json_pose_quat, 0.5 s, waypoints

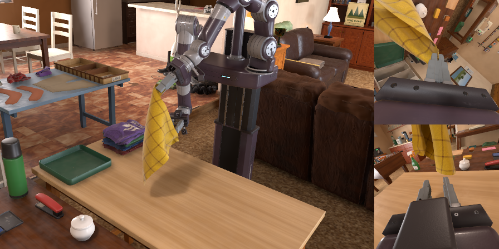R 366 -57 1025, 92 39 -9, 39 -92 -8, 30. L 556 25 1283, 75 -25 -62, 66 20 72, 2. Base. Camera 1546 858 1711, -75 -53 -40, -60 80 5
{"right": {"position": [0.366, -0.057, 1.025], "rotation": [0.161, -0.728, -0.119, -0.656], "gripper": 0.030}, "left": {"position": [0.556, 0.025, 1.283], "rotation": [0.400, 0.608, 0.662, 0.179], "gripper": 0.002}, "base": [0.000, 0.000, 0.000]}

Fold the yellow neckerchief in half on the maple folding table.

{"right": {"position": [0.366, -0.058, 1.025]}, "left": {"position": [0.555, 0.028, 1.283], "rotation": [0.402, 0.659, 0.593, 0.229], "gripper": 0.000}}
